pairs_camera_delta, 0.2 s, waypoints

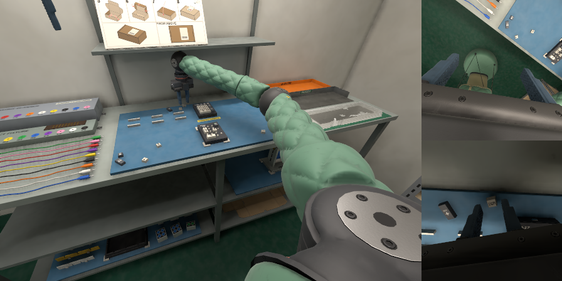R -150 -218 984, 0 80 60, 83 -34 45, 34. L -349 -206 313, 0 80 60, 77 -38 51, 110. Base. Camera 462, 0 -80 -60

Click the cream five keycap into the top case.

R: position x=+0 y=+5 z=+5 rotation rx=-0.1 ry=-0.4 rz=-0.3 | L: position x=+0 y=+0 z=+0 | base forward=+0 left=+0 turn_left=+0.0
